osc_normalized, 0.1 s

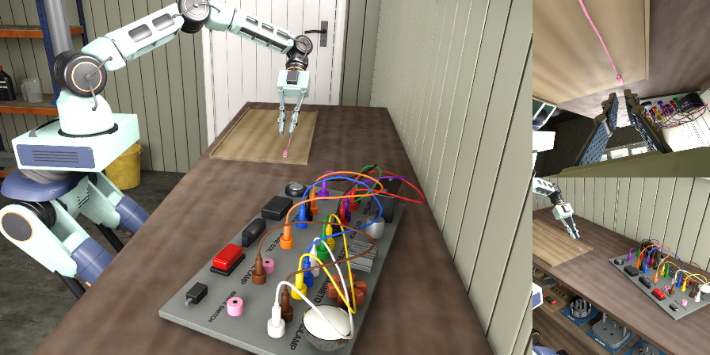R 553 169 85, -9 -69 -72, 99 -12 -1, 16. Base. Camera 600 -1015 446, -8 91 -40, 100 9 0

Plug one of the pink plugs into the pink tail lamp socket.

[-0.002, 0.025, -0.042, -0.027, 0.006, 0.020, 0.77, 0.000, 0.000, 0.000]
